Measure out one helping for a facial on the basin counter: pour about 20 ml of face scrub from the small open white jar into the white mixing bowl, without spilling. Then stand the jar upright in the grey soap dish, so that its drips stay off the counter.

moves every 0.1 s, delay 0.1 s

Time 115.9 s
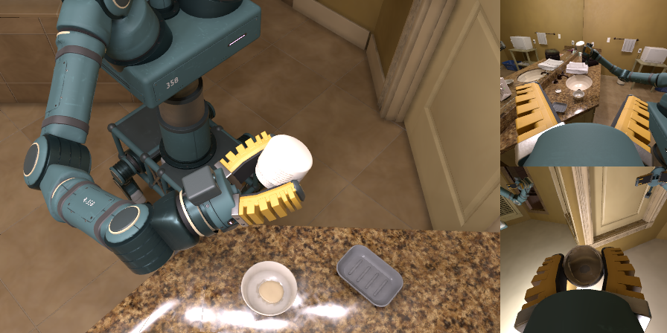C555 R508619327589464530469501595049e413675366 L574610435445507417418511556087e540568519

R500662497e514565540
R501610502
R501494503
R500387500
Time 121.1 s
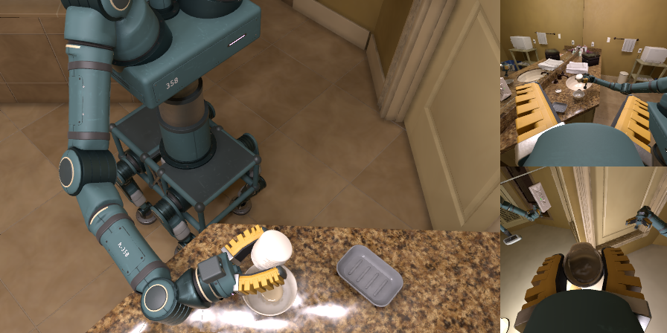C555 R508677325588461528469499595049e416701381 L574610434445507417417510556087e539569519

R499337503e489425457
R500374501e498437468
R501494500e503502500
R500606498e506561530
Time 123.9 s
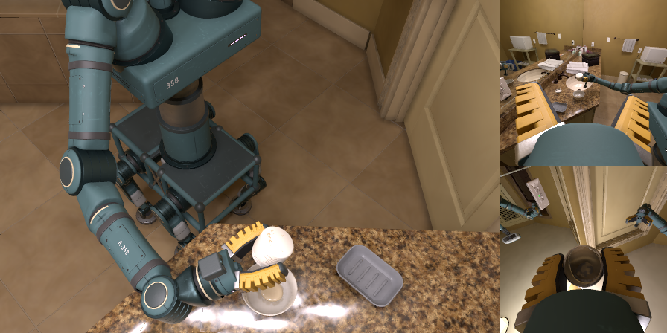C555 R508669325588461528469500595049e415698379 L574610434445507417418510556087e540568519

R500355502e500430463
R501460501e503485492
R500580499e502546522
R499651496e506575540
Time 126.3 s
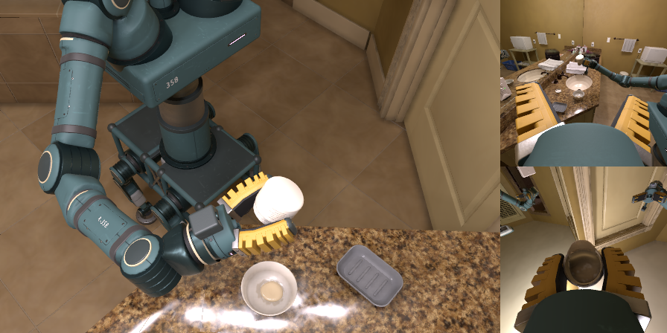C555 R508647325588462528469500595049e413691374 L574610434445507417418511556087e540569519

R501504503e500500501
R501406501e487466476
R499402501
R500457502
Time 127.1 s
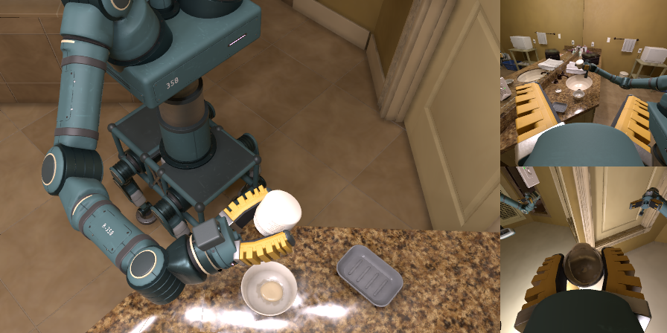C555 R508648326588462529469500595049e413690374 L574610434445507417418511556087e540568519

R500500500
hold
hold
hold
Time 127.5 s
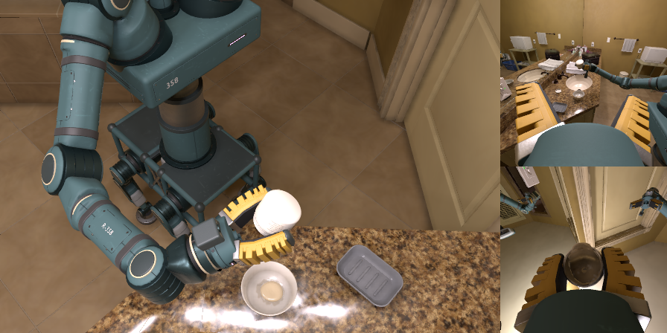C555 R508648326588462529469500595049e413690374 L574610434445507417418511556087e540568519

hold
hold
hold
hold
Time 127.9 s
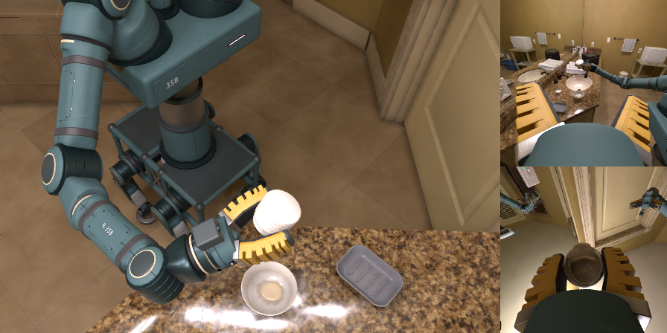C555 R508648326588462529469500595049e413690374 L574610434445507417418511556087e540568519

R500501500499500503500
R500502500498500506500
R500503500497500509500
R500504500497500511500
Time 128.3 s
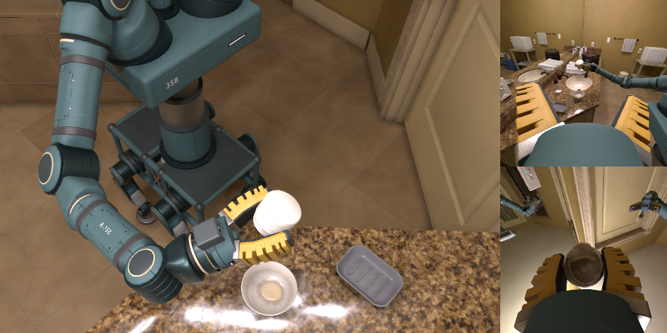C555 R508648326590466529469500595049e411689373 L574610434445507417418511556087e540568519

R500504500496500512500
R501516500496500511500
R501575499
R500617499500500502500
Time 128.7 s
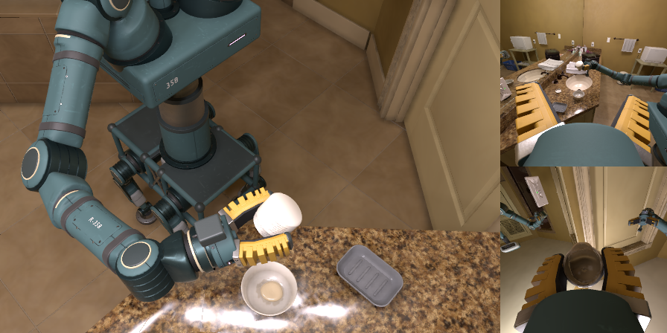C555 R508651326594483531469500595049e407683371 L574610434445507417418511556087e540568519

R500536500e505518509
R501403500e491458477
R500332502e487416459
R499339504e496409464
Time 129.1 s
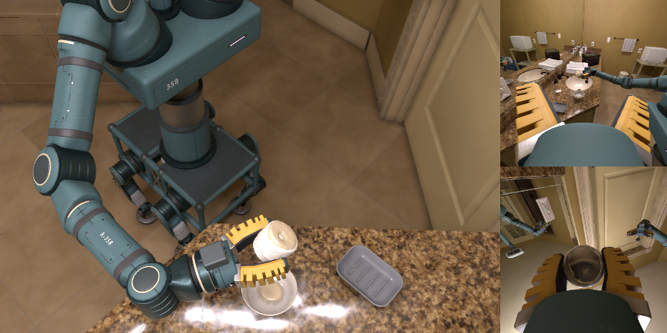C555 R508660325594484531469500595049e408686372 L574610433445507417418510556087e539569519

R501438501e500466487
R501567498e500542515
R499655496e505590535
R499676498e516585542
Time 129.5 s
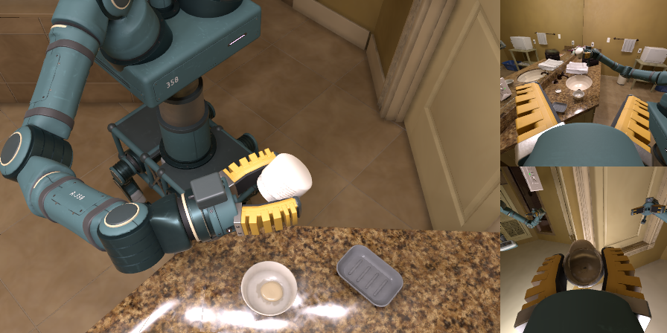C555 R508634326594485530469500595049e406673366 L574610435445507417418511556087e540569519

R501591502e510540522
R501453502e494478488
R500350500e484427462
R499331502e492407460
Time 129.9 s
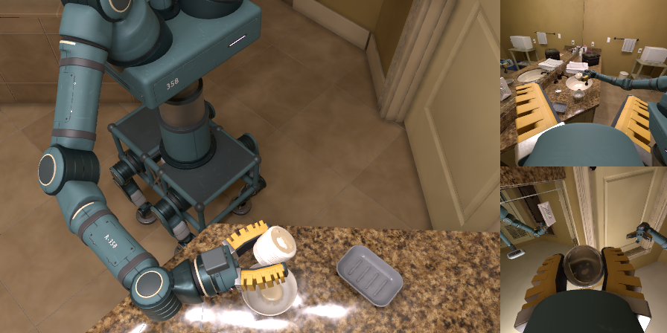C555 R508667325594483530469499595049e409690374 L574610434445507417418510556087e539569519

R500395502e499440478
R501518500e500513505
R500626497e502575528
R498675496e511592541
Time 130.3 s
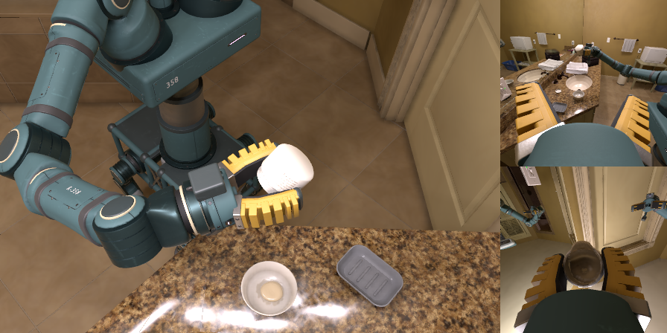C555 R508628327594486531469501595049e406668365 L574610435445507417418511556087e540568519

R500637500e515562533
R501508503e500502502
R501385502e487446471
R499327501e487411458
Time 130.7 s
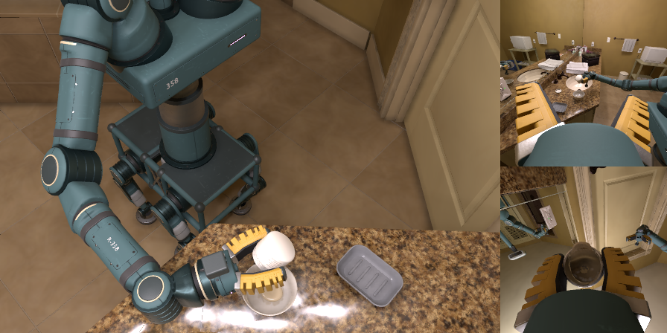C555 R508674325594482530469499595049e410693376 L574610434445507417417510556087e539569519

R500355502e498417468
R501468501e500484494
R500588499
R498665496
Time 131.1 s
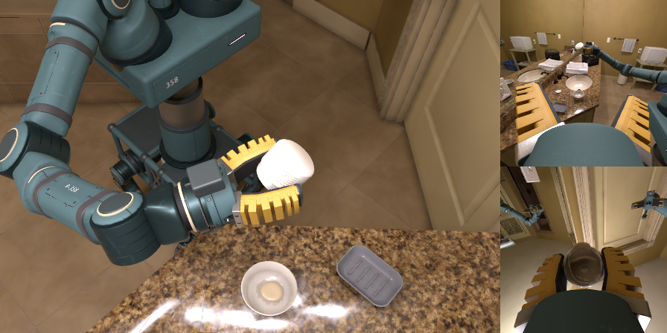C555 R508623327594486531469501595049e407665364 L574610435445507417418511556087e540568519

R500671498
R502566502e508529516
R502424502e492467482
R499340501e485421460
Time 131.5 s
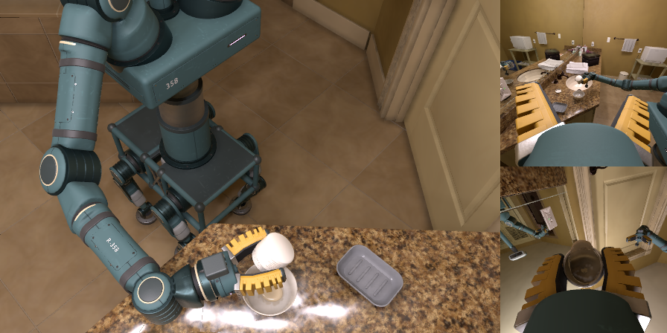C555 R508678325594482530469499595049e410695377 L574610434445507417417510556087e539569519

R498331502e494407462
R500415501
R501544500
R499642496
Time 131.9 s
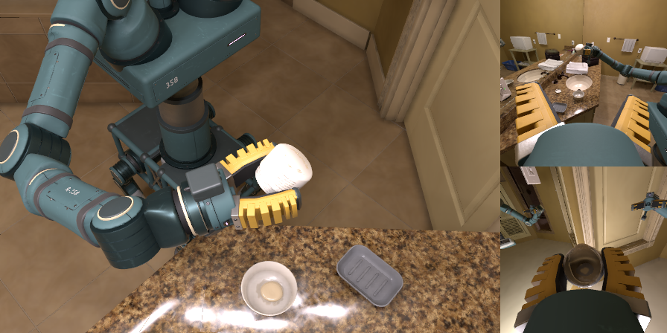C555 R508621327594486531469501595049e407664364 L574610435445507417418511556087e540568519

R499673496e514587541
R501618501e514554528
R502482504e498493496
R500365500e485435466
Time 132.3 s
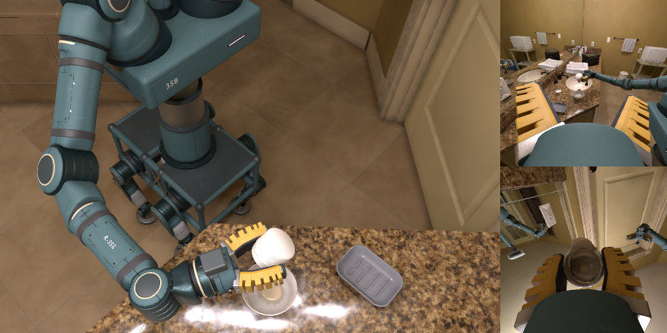C555 R508678326594482530469499595049e410695377 L574610434445507417418511556087e539569519

R498330501e489408459
R499368502e499425471
R502495501
R501609497
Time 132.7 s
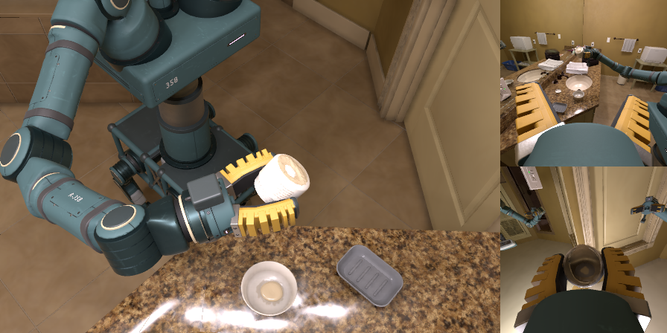C555 R508620327594485531469501595049e406667364 L574610435445507417418511556087e540568519

R498672495
R499656499e517573538
R501538503
R502404503
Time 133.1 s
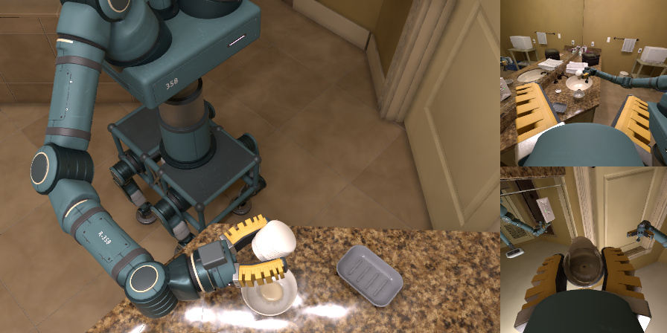C555 R508680325594483530469499595049e410694377 L574610434445507417418511556087e539569519

R499332501e485415458
R499342502e497411465
R501438501e501467488
R501570500e500544516
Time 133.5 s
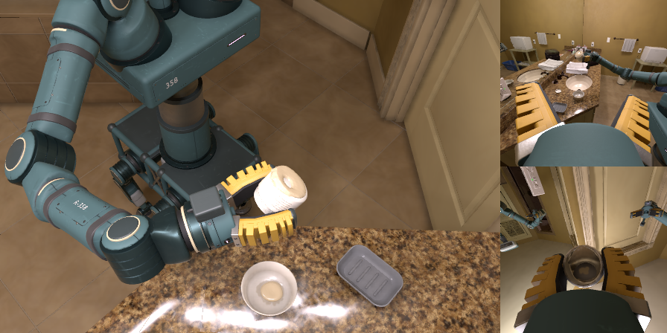C555 R508625326594485531469500595049e407667364 L573610435445507417418511556087e539569519

R499656496e504590536
R499677497e516585541
R501589502
R501449503
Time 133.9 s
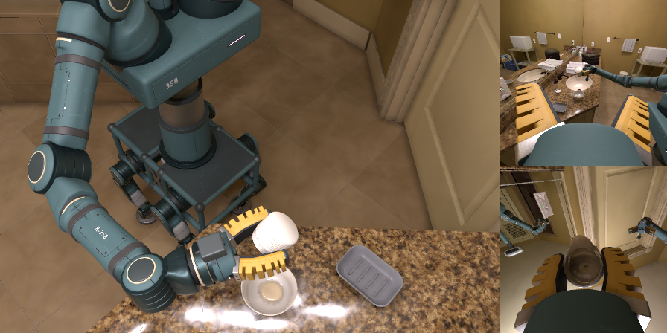C555 R508671325594483530469500595049e409692375 L573610434445507417418511556087e539569519

R500390502
R499433503
R500485500
hold
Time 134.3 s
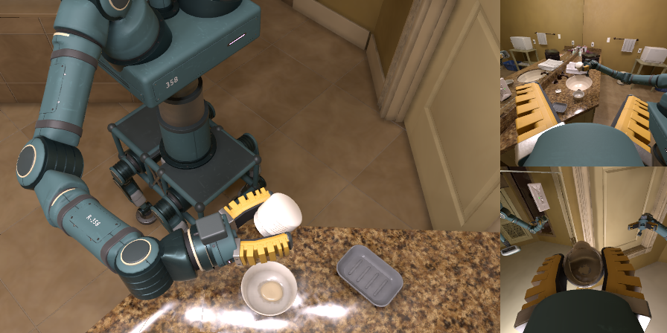C555 R508650327594485531469501595049e406681370 L573610435445507417418511556087e539568519

hold
hold
hold
hold
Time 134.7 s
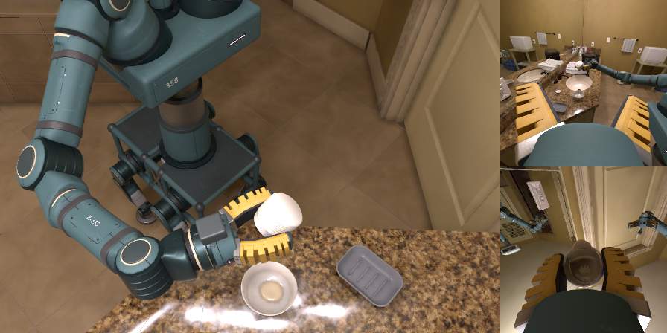C555 R508650326594484531469500595049e406682370 L573610435445507417418511556087e539569519

hold
hold
hold
hold
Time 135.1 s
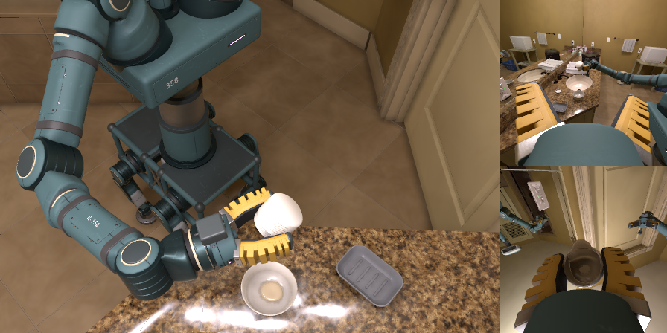C555 R508650326594484531469500595049e406682370 L574610434445507417418511556087e539569519

hold
hold
hold
hold
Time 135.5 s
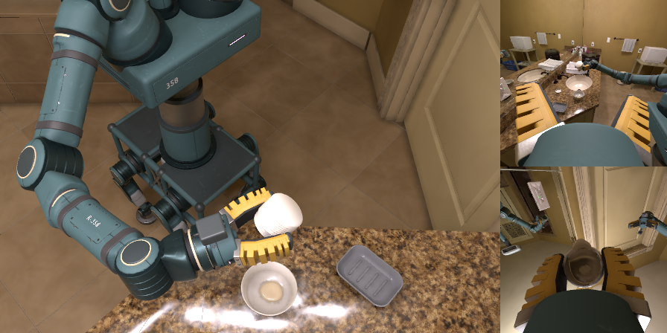C555 R508650326594484531469500595049e406681370 L574610434445507417418511556087e539569519

hold
hold
hold
hold
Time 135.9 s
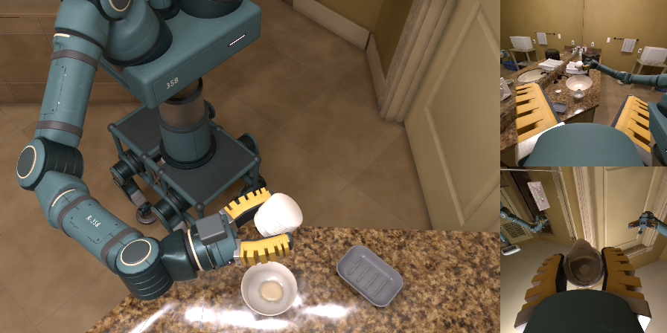C555 R508650326594484531469500595049e406681370 L574610434445507417418511556087e539569519

hold
hold
hold
hold
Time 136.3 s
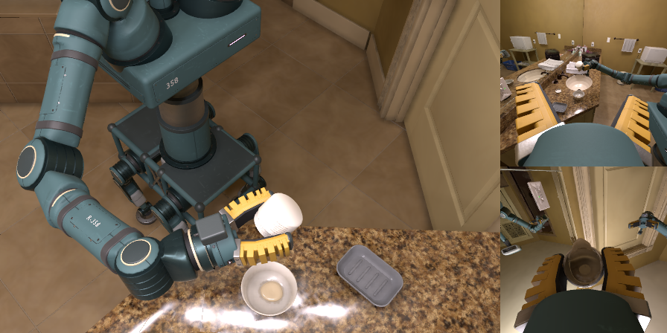C555 R508650326594484531469500595049e406681370 L574610434445507417418511556087e539569519

hold
hold
hold
hold
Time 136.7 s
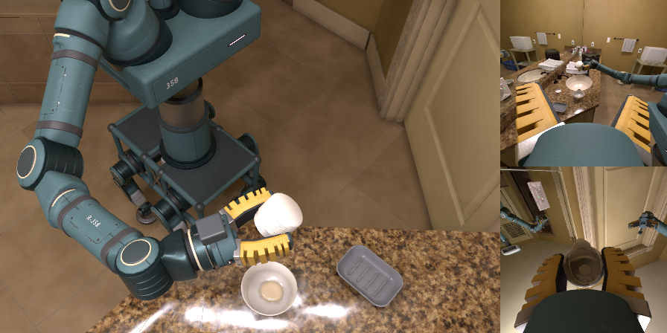C555 R508650326594484531469500595049e406681370 L574610434445507417418511556087e539569519

hold
hold
hold
hold
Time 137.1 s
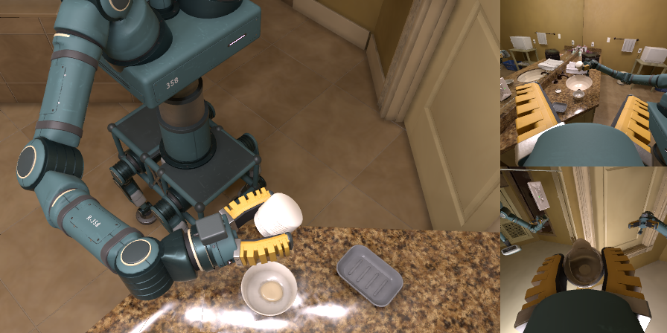C555 R508650326594484531469500595049e406681370 L574610434445507417418511556087e539569519

hold
hold
hold
hold
